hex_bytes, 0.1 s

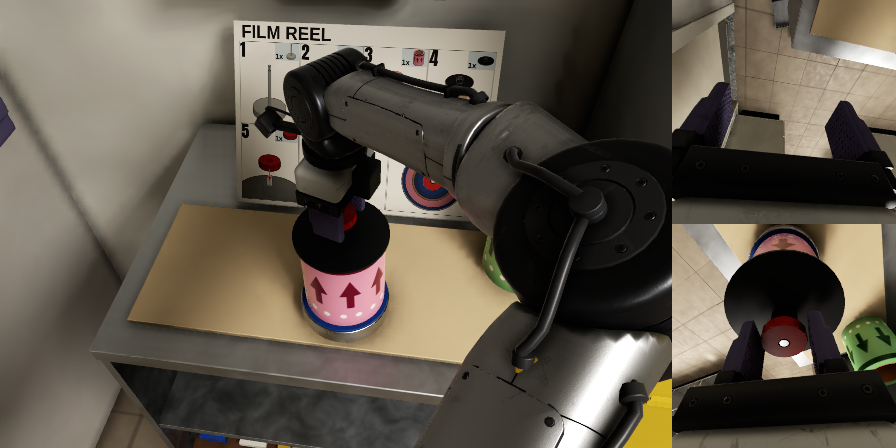R -20 497 452, 0 100 0, 46 0 89, 45. L -419 350 458, 0 100 0, 99 0 -15, 94. Base. Camera 1607, -4 75 66, 100 5 0

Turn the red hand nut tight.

80080080080080153D76E800800800800800800000800800800
